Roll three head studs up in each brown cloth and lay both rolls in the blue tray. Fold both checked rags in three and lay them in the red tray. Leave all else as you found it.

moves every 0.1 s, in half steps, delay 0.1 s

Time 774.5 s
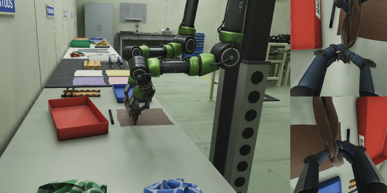C517 R482597548468594492409467475000t500487643i512499643m488499646e552530601 L488598519462585537591528530000t500517643i512505644m488506644e578531500

B500496500
B500496500
B500496500
B499497500
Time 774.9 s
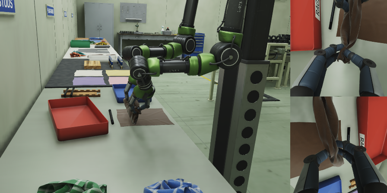C517 R482597550468594492409467475000t500487643i512499643m488498646e551530603 L488598521462585537591528530000t500517643i512505644m488506644e578531502

B499497500
B500497499
B500497500
hold
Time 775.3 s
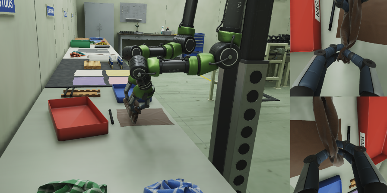C517 R481597552468594492409467476000t500487643i512499643m488498646e551530604 L488598522462585537591528530000t500517643i512505644m488506644e578531503

B500498500
hold
hold
hold
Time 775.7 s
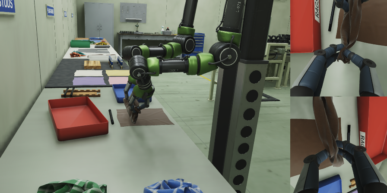C517 R481597552468594492409467476000t500487643i512499643m488498646e551530605 L488598523462585537591528530000t500517643i512505644m488506644e578531503

B499499500
B499495500
B498487500
B498478500
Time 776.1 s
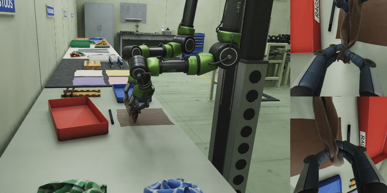C517 R481597553468594492409467475000t500487643i512499643m488498646e551530605 L488598523462585537591528530000t500517643i512505644m488506644e578531504

B497469500
B496462499
B494454499
B493448499
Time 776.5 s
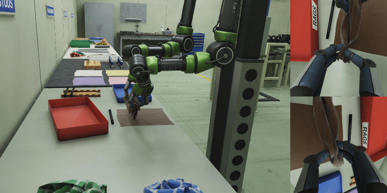C517 R480597567468595492409467476000t500487643i512499643m488499646e550530622 L486598538462585537591528530000t500517643i512505644m488506644e576531521

B493442499
L504498501 B493438499
B493435499
B492433499
